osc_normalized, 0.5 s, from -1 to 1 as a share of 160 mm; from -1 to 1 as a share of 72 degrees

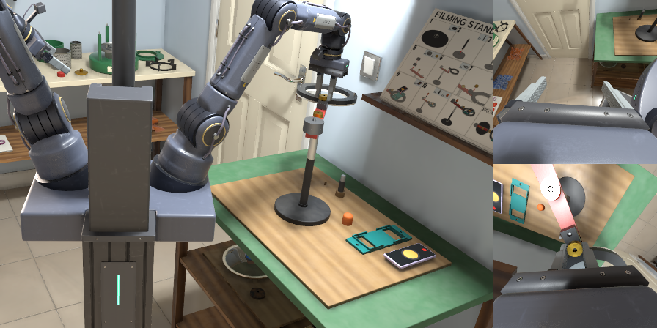R 289 -594 1152, 0 0 -100, 62 78 0, 28. L 371 204 1193, 46 -61 -64, -87 -45 -20, 110. Base. Camera -1337 -54 1717, 88 -17 -44, -14 -98 10

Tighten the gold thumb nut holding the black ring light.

[0.000, 0.000, 0.000, 0.001, 0.000, 0.233, 0.29, 0.000, 0.000, 0.000, 0.000, 0.000, 0.000, -1.00, 0.000, 0.000, 0.000]
